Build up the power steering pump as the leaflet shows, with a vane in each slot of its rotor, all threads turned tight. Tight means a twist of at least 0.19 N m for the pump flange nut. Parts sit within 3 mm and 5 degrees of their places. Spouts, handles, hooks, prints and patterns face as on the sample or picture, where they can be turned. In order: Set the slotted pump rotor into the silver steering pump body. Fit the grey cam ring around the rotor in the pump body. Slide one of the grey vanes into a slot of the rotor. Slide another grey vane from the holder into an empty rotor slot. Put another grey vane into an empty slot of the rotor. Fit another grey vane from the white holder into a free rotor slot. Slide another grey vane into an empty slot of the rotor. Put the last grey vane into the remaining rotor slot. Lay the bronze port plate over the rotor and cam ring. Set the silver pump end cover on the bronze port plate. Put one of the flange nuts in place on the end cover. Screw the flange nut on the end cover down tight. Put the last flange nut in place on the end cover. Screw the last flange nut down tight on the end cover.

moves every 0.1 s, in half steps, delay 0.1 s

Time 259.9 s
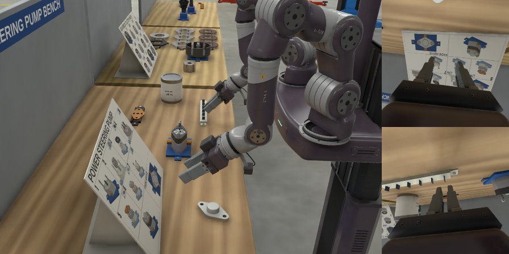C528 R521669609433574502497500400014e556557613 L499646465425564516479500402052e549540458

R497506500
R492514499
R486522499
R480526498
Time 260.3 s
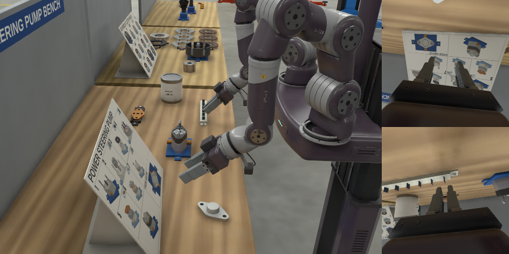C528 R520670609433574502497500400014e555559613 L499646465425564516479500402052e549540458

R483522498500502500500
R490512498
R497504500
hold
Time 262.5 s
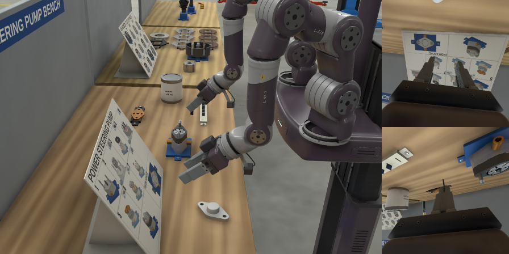C528 R503656584436574520470500405001e545544573 L499646464425564515480500402052e549540458

R462464422500526500500
R463482419497524500500
R464500421497520500500
R475524443500512500500
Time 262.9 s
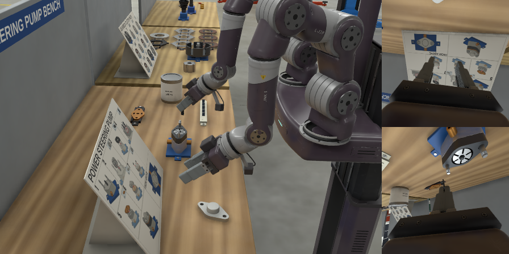C528 R494649567441574532452500412001e546539554 L499646464425564515480500402052e549540458

R486540467
R496538488
R501526502498500501500
R504512505
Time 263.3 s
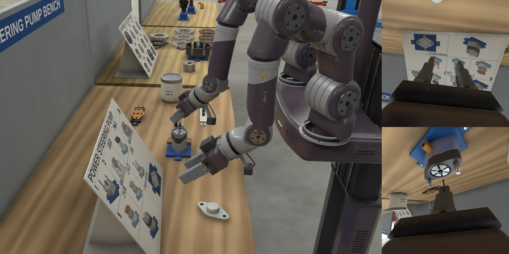C528 R490656558443574536448501415001e541547545 L499646464425564516479500402052e549540458

hold
hold
hold
hold
hold
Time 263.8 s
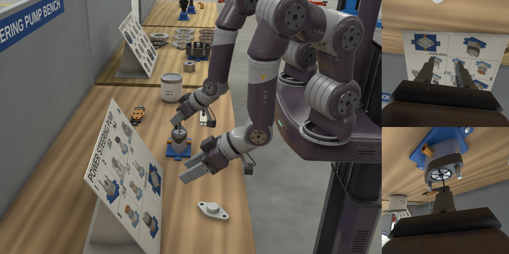C528 R490658558443574535448500415001e541548545 L499646464425564516479500402052e549540458

R503498503
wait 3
R501502504
R499506506500498500500
R499508506
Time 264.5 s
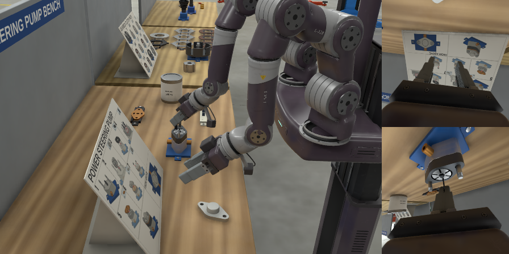C528 R490659559443574535448500415001e540549546 L499646464425564516479500402052e549540458

R501508504
R501510502
R503510500
R503510500
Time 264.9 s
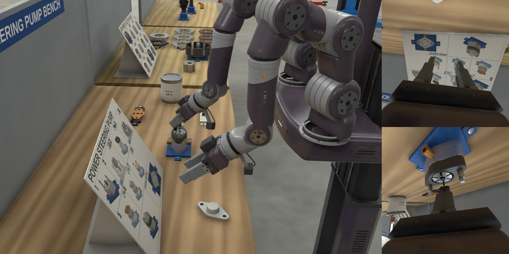C528 R490661559443574535448500414001e539551545 L499646464425564516479500402052e549540458

R503510500
R501508502
R503504503
hold
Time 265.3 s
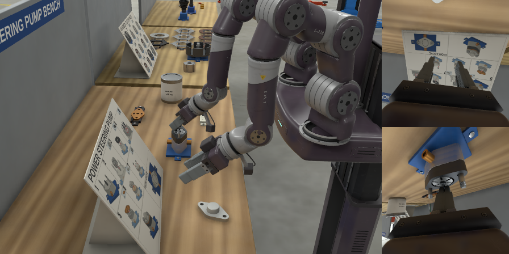C528 R489663559443574535448500414001e538553545 L499646464425564516479500402052e549540458

hold
hold
R503500500502500499513
hold
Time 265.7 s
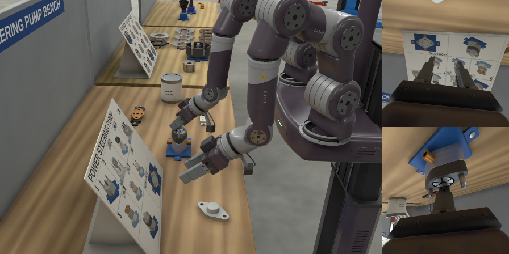C528 R490663559443574535448501414014e538553545 L499646464425564516479500402052e549540458

hold
hold
R501494502
R500484503
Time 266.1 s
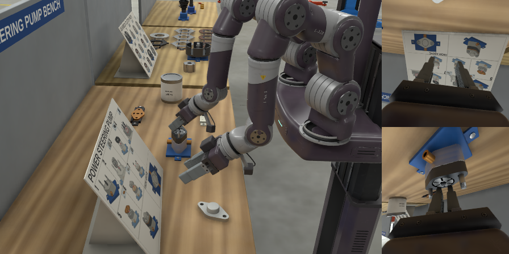C528 R490663559443574535448501414014e538553545 L499646464425564516479500402052e549540458

R493474513
R477472532
R480478555498496501500
R505492579501486504500
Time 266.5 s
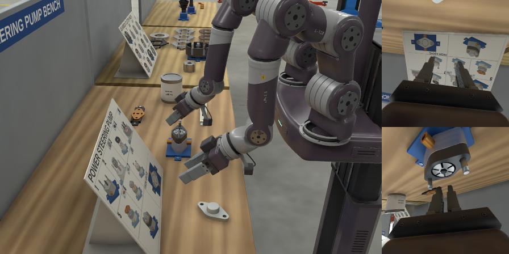C528 R486658563443574535449501414014e538549548 L499646464425564516479500402052e549540458

R529502590503478507500
R541506588505472509500
R545508584505468509500
R548508582503468507500
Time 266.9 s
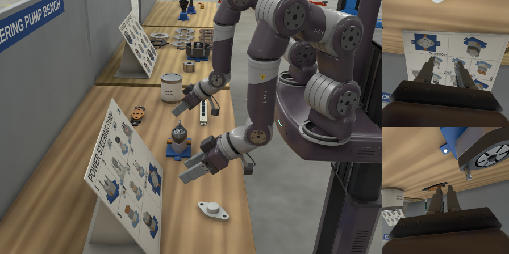C528 R492659582434571525465501406014e539549565 L499646465425564516479500402052e549540458

R553508578502468509500
R556506575502466509500
R564506572502472509500
R572506570501480507500
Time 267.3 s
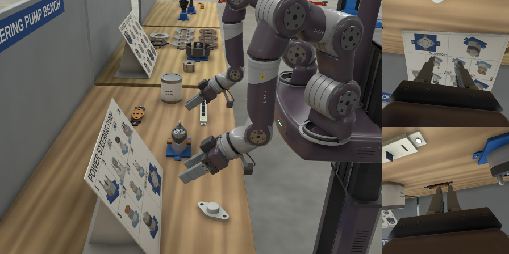C528 R504661599426566509489500401014e545553592 L499646465425564516479500402052e549541458

R574504566501488504500
R577504563
R567512557
R541528541
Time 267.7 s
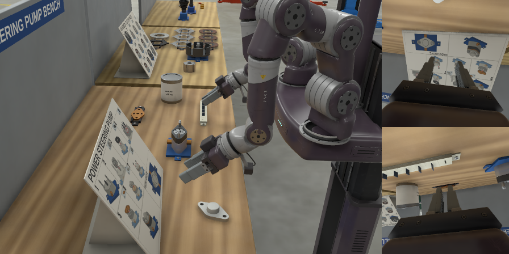C528 R520662613423564503496500400014e560556614 L499646465425564516479500402052e549541458

R517536525
R503530510
R497518503
R499508498
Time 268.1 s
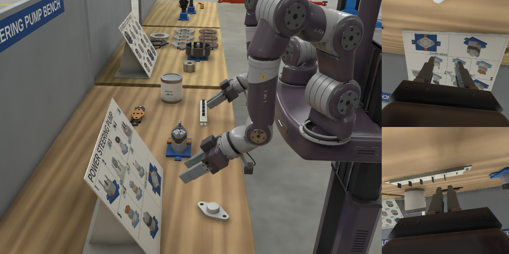C528 R523668618423564503496500400014e566562622 L499646465425564516479500402052e549540458

R502500499
hold
hold
hold
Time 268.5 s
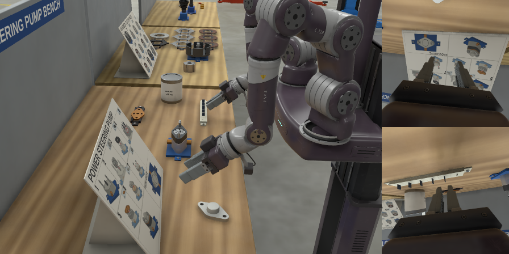C528 R523669618423564503496500400014e565563622 L499646465425564516479500402052e549540458

hold
R500498497
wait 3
R496504498
R487510497
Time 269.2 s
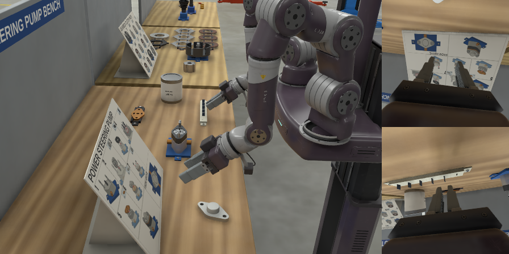C528 R523669618423564503496500400014e565563622 L499646465425564516479500402052e549540458

R479518496
R475524497
R479518499
R486510501
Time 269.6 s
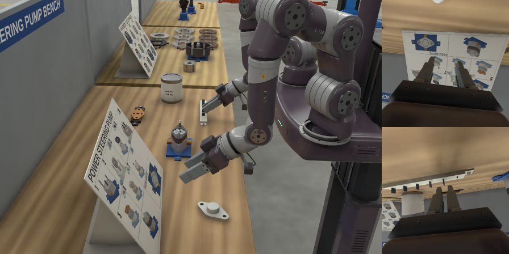C528 R519673617423564503496500400014e560567621 L499646465425564516479500402052e549540458

R494504499
hold
hold
R502498499500500500486
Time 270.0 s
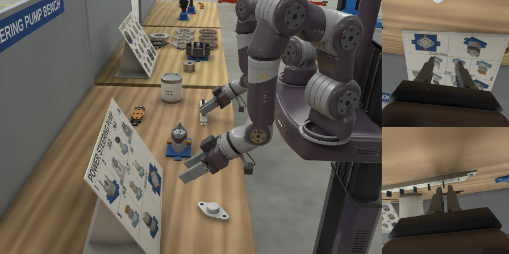C528 R516675617423564503496500400014e558569621 L499646465425564516479500402052e549540458

R502498499
hold
hold
hold
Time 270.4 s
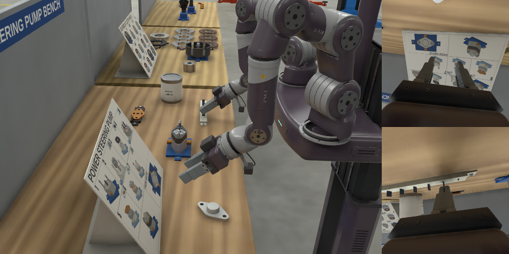C528 R516675617423564503496500400001e558569621 L499646465425564516479500402052e549541458

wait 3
R503498497
hold
hold
R503486497
R501472492
R489464468500496500500
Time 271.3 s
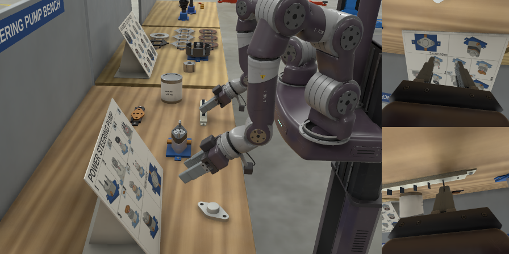C528 R517673617423564503496500400001e558568620 L499646465425564516479500402052e549541458

R476458442500490500500
R468456420500484500500
R463454407498478501500
R461454405498474501500
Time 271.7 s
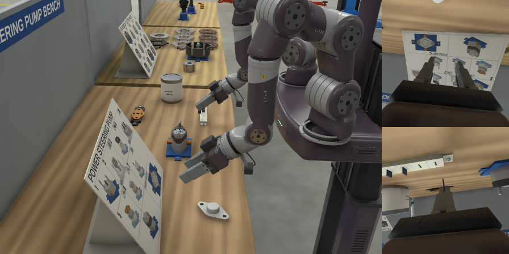C528 R511664604424565497505500400001e553559611 L499646465425564515480500402052e549541458

R461454405498472501500
R463454404498472501500
R465454403498472501500
R462456402498472501500
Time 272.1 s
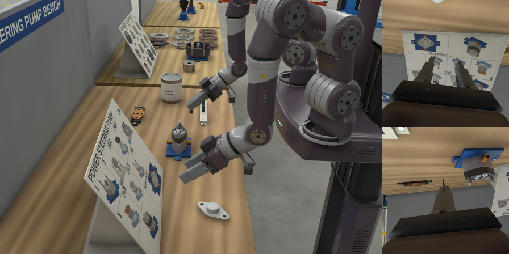C528 R502655583426565481524500403001e548549595 L499646465425564515480500402052e549540458

R462462402498474501500
R463478401498474501500
R463494404498476501500
R471520426500486500500
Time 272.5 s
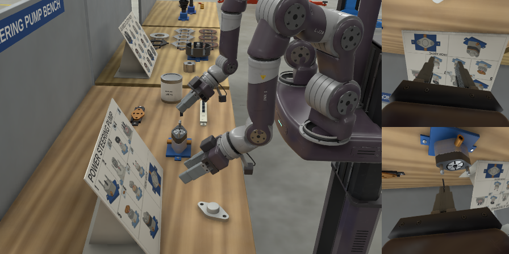C528 R494649562431564468542500409001e546543580 L499646464425564515480500402052e549540458

R480540450500494500500
R491540476
R501530494
R504516502
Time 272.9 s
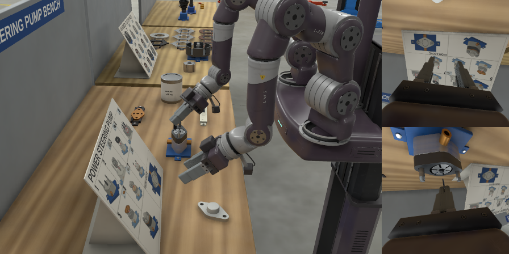C528 R489656552432565465546500411001e540550573 L499646464425564516479500402052e549540458

hold
hold
hold
hold
hold
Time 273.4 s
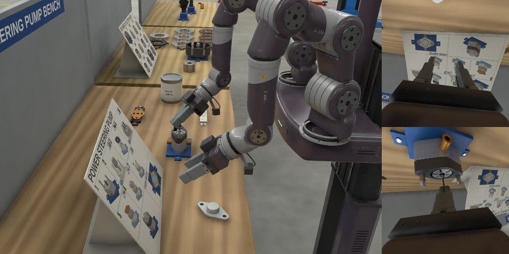C528 R490657552432564464546500411001e538552573 L499646464425564516479500402052e549540458

R501498502
R500498503
hold
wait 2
R504502499500498500500
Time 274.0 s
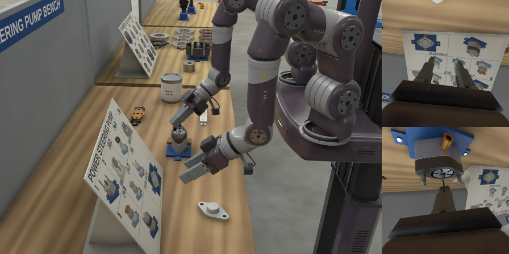C528 R489657553432564464546500411001e538552573 L499646464425564516479500402052e549540458

R505506496
R505508496500498500500
R504508499
R503508500
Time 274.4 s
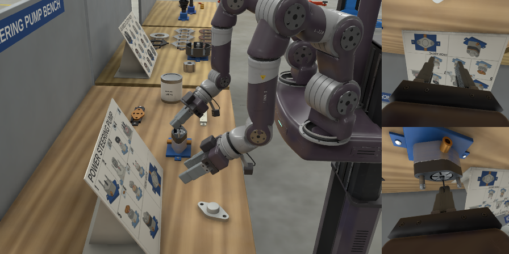C528 R490659552433565464548500412001e538553573 L499646464425564516479500402052e549540458

R503510500
R503510500
R501510502
R501508502
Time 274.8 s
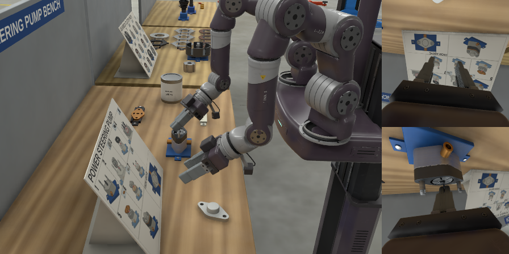C528 R490662552433565463548500412001e536555573 L499646464425564516479500402052e549540458

R503504500
hold
hold
R503500500500498500513
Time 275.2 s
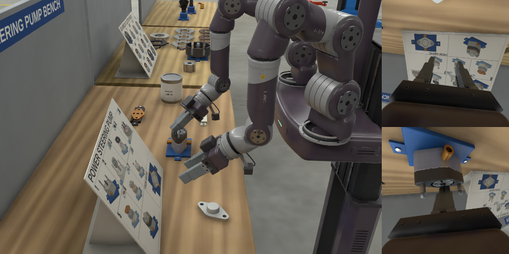C528 R490663552433564463548500412001e536557573 L499646464425564516479500402052e549540458

hold
hold
hold
R501498502
R503486503
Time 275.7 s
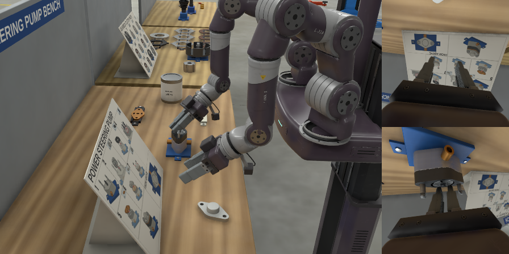C528 R490663552433565463548500412014e536557573 L499646464425564516479500402052e549540458

R505472506500502500500
R514456527500504500500
R526446554500508500500
R535452577498516501500e535454549 Le501500502
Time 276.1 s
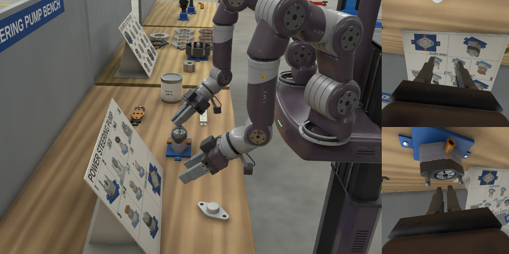C528 R492656556433565465546500411014e539551575 L499646464425564516479500402052e549540458

R539466592498520501500
R541488601500524500500
R542508602502524499500
R545524603502524499500
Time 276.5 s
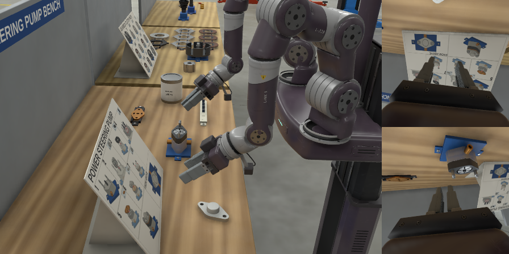C528 R500650576428564475532499405014e547544587 L499646465425564516479500402052e550541458

R546530601501524502500
R546530601501524502500
R546532601502526499500
R546532601502526499500
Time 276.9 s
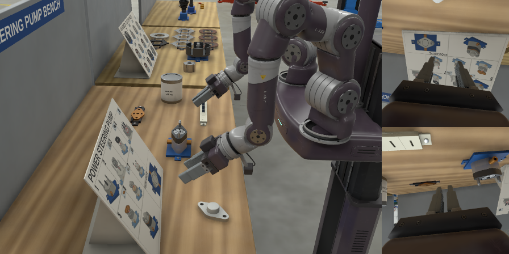C528 R510657598424564488515499401014e553550604 L499646465425564516479500402052e550541458

R546532601502524499500
R545534600502520499500
R540536591502516499500
R519546565500512500500
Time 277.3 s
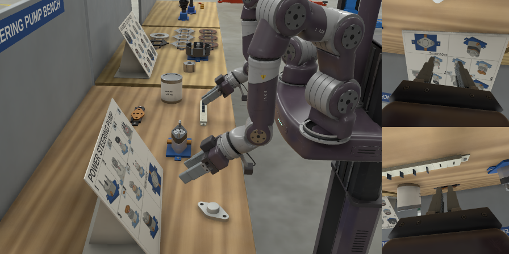C528 R519664619423564500500499400014e563557619 L499646465425564516479500402052e550541458

R493554536
R480542514
R481526502
R492512499
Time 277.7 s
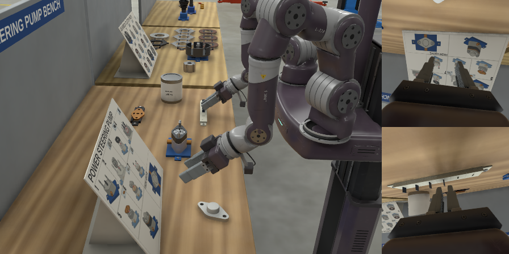C528 R518674626423564502496499400014e563567626 L499646465425564516479500402052e550541458

R499502498
hold
R502498499500500500486
R502498499
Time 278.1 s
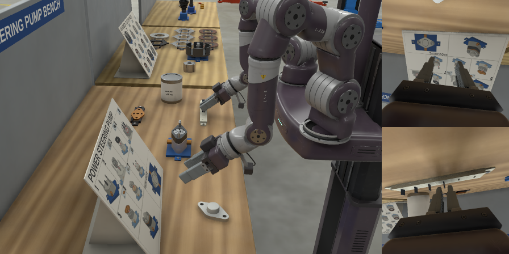C528 R517675626423564503496499400014e562569626 L499646465425564516479500402052e550541458

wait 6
R503498497
hold
hold
R502484499
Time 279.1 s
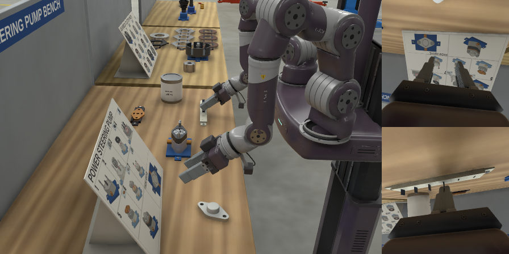C528 R517675626424564503496499400001e562569626 L499646465425564516479500402052e550541458

R499472493
R492468465501496502500
R483468434501490502500
R475468412500482500500
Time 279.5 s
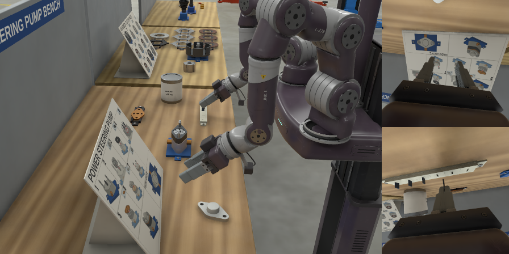C528 R516670621423564501498500400001e561564623 L499646465425564515479500402052e550541458

R473468401500476500500
R472468396500474500500
R473468393500472500500
R473468393498472501500
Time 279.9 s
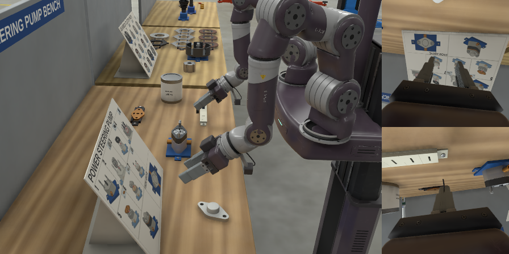C528 R509663600425565489515500401001e553557611 L499646465425564515480500402052e550541458

R474468395498472501500
R474468395498472501500
R474468395498472501500
R474468395498474501500
